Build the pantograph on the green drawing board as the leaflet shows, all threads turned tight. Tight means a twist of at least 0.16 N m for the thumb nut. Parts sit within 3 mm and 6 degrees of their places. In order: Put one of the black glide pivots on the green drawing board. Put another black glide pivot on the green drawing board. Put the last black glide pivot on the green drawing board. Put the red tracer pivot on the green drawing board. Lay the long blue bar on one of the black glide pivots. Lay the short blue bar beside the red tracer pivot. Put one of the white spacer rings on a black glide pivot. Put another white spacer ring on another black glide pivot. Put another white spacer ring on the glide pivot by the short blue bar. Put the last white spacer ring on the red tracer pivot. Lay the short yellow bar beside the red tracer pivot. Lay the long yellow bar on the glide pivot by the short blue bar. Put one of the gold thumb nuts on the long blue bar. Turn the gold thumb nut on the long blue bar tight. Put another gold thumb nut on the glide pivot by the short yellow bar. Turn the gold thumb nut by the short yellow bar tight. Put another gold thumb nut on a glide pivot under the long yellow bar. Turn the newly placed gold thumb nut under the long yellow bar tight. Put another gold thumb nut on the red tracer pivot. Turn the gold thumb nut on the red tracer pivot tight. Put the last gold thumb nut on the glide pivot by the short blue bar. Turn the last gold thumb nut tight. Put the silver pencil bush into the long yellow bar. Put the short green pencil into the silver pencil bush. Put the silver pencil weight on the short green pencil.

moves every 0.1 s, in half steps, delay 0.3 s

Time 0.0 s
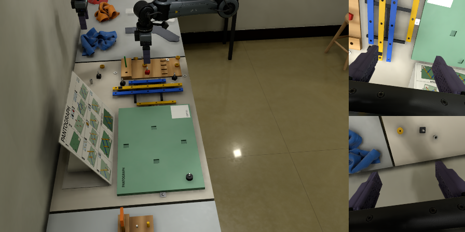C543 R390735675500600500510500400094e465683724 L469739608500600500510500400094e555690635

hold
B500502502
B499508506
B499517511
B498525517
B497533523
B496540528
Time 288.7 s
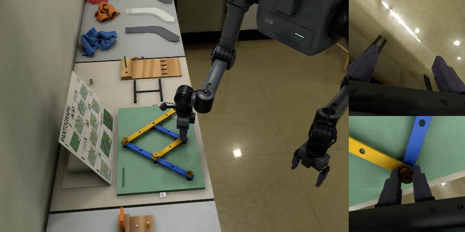C543 R510793537500600500512500599029e554734599 L620776469500600500565500424094e675727541

R500500500500428500500
R500500500500404500500
R502500500500398500500
R502500498498396500500
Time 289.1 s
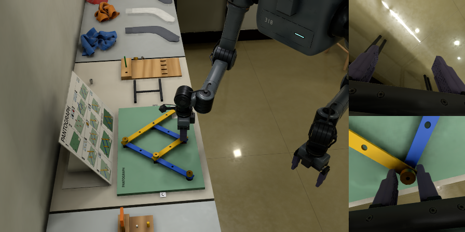C543 R510793537500600500494500600034e555734599 L620776469500600500565500424094e675727541

R500500498498398500500
R502500500500398500500
R502500500500398500500
R502500500498398500500
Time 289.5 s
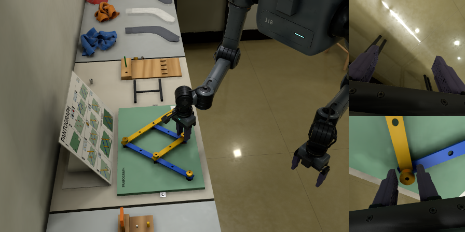C543 R510793536500600500425500566034e559735602 L620776469500600500565500424094e675727541

R502500500498398500500
R502500500500398500500
R500498500500396500500
R500498500500396500500
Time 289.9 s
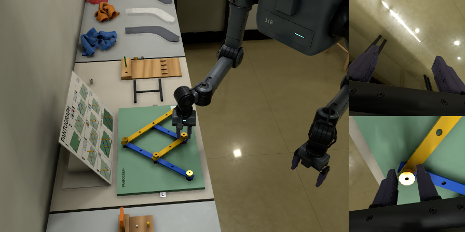C543 R511793536500600500400500493034e563735605 L620776469500600500565500424094e675727541

R502500502500398500500
R502502502500398500500
R500500502500398498500
R500498500500398498500
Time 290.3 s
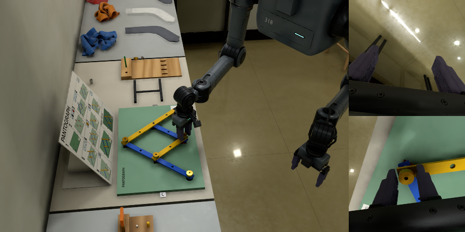C543 R511793536500600501437501423034e565735607 L620776469500600500565500424094e675727541

R500500500500398500500
R500502502500398500500
R498500504500398500500
R498500502500398500500
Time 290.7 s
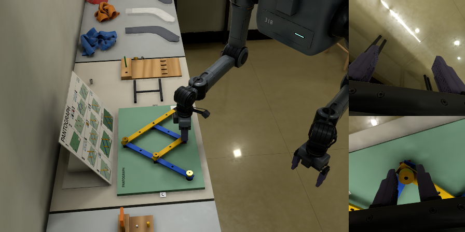C543 R511793537500600501511501401034e567735607 L620776469500600500565500424094e675727541

R500500500500398500500
R500500500500398498500
R498500500500398498500e497498476
R496500500500398500500
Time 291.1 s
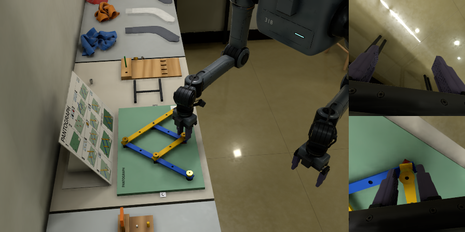C543 R511793537499600501579501439034e568735606 L620776469500600500565500424094e675727541

R498498500500398500500
R500500500500398500500
R498500498500396500500
R498500498500398500500
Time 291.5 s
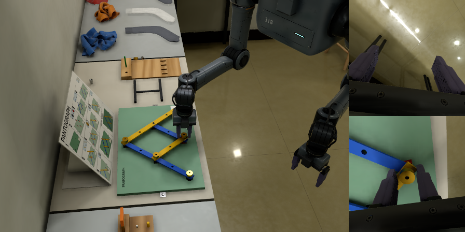C543 R510793537499600500599501514034e568735602 L620776469500600500565500424094e675726541

R498498498500398500500
R500500500502398500500e494498485
R500500498502398500500e499500494
R500500498500398500500e500500498
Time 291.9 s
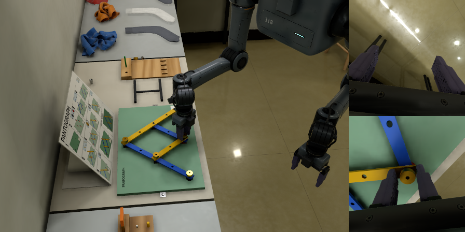C543 R510793537499600499559501581034e565735598 L620776469500600500565500424094e675726541

R500500498500398500500e500500498
R500500500500424500500
R500500500500468500500
R500500500500494500500
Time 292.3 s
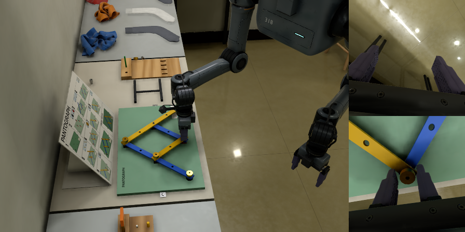C543 R510793537500600500483500599034e565734596 L621776469500600500565500424094e675727541

hold
R500500500500500500466
hold
hold
hold
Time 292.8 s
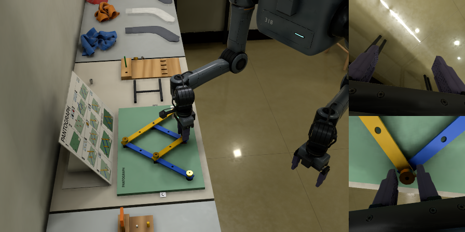C543 R510793537500600500460500592034e564734595 L620776469500600500565500424094e675727541

hold
hold
hold
R500500500500528500500
R500500500500572500500
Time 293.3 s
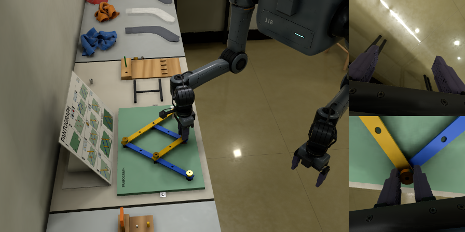C543 R510793537500600500460500592025e564734595 L620776469500600500565500424094e675727541

R502500502500596500500
R502500502498602500500
R502502502498602500500
R502500500500604500500
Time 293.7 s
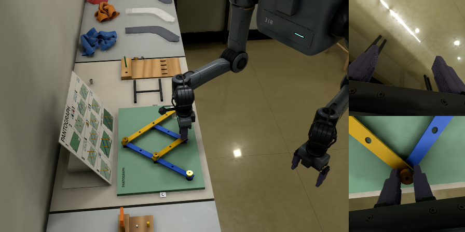C543 R510793537500600500495500600024e565735597 L620776469500600500565500424094e675727541

R502500500500604498500
R502502500500602500500
R504502498500602500500
R504500498498602500500
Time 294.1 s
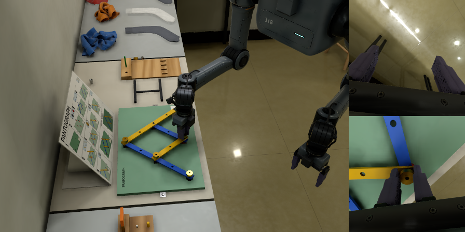C543 R510793537499600500568500573024e567735602 L620776469500600500565500424094e675727541

R502502498498602500500
R502502498498602500500
R502502496500602500500
R502502496500602500500
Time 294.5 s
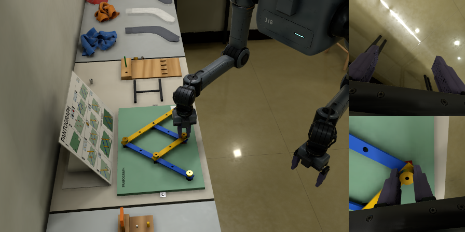C543 R511793538499600501600501502024e568735606 L620776470500600500565500424094e675727541

R502502496498604500500
R500502496498602500500
R500502496498602500500
R500502496500604500500
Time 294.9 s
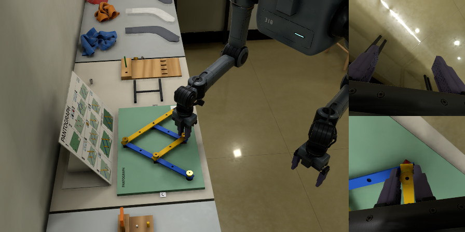C543 R511793537500600501571501430024e567735607 L620776469500600500565500424094e675727541

R500502496500604502500
R498502496500602502500
R498502496500602500500
R498502496500602500500
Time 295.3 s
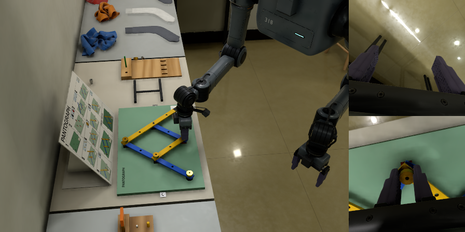C543 R511793537501600501499501400024e566735607 L620776469500600500565500424094e675727541

R498502498500602502500
R498502498498602502500
R498502498500602500500
R498502498500602500500
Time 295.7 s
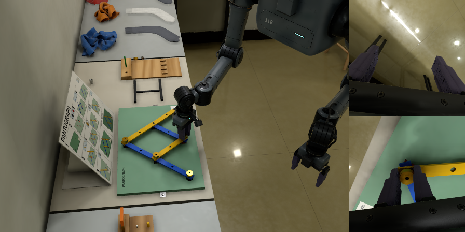C543 R511793536501600501427501431024e563735606 L620776469500600500565500424094e675727541

R498502500500602500500
R498502500500602500500e490498485
R498502500500604500500e497498492
R498502500500602500500e502500498
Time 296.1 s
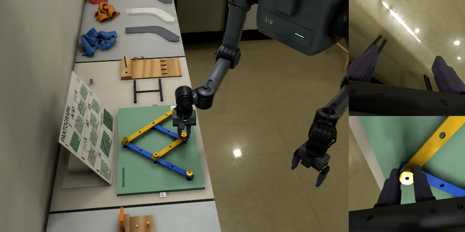C543 R511793536500600500400501504024e559735603 L620776469500600500565500424094e675727541

R500502502500602500500e502500498
R500502502500602500500e500498496
R500502500500602500500e495498493
R500502500500602500500
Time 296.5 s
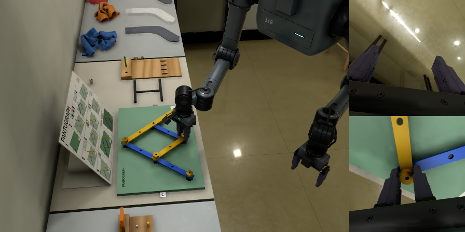C543 R510793537500600499433501574024e558735601 L620776469500600500565500424094e675727541

R502502500500576500500
R502502500500532498500
R502502500500506498500
hold
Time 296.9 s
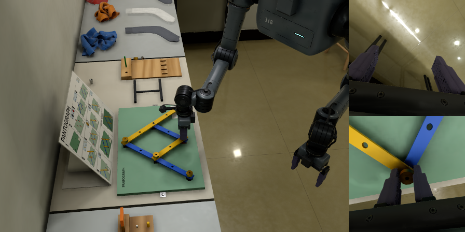C543 R510793537499600499504501600024e556734599 L620776469500600500565500424094e675727541

R502502498500498500510
R502502498500498500509
hold
hold
hold
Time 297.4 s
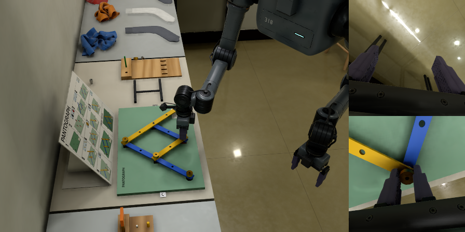C543 R510793537499600500512500599025e555734599 L620776469500600500565500424094e675727541

R500500500500470500500
R498500500500428500500
R500500500500404500500
R502498498500398500500
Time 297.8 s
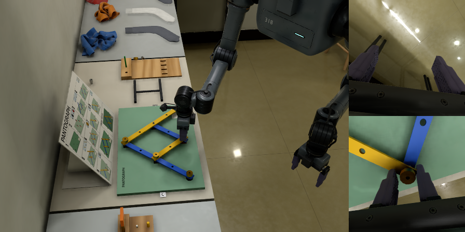C543 R510793537500600500512500599034e555734598 L621776469500600500565500424094e675727541

R500500498500398500500
R500500498498396500500
R502500500498398500500
R502500500500398500500
